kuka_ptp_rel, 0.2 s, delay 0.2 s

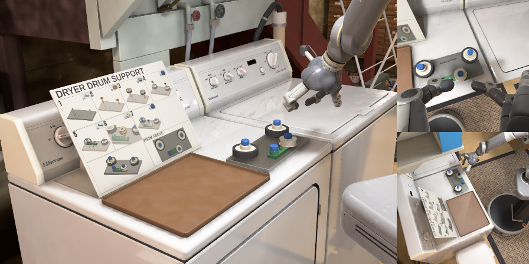R joints 9 14 -4 123 57 19 6, 641 -65 156, 59 10 -80, 19 -98 1, 34, tips 0 -30 158, 30 124 157, 0 28 160, -30 121 160. Torso joints 797. Camera -501 694 579, 88 -34 -35, -37 -93 -3

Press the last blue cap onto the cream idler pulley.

PTP_REL {A1 -0.19, A2 -0.19, A3 -0.18, A4 0.06, A5 -0.25, A6 0.07, A7 0.25}
SET_index({index_x 0.0, index_y 0.0, index_z -1.2})
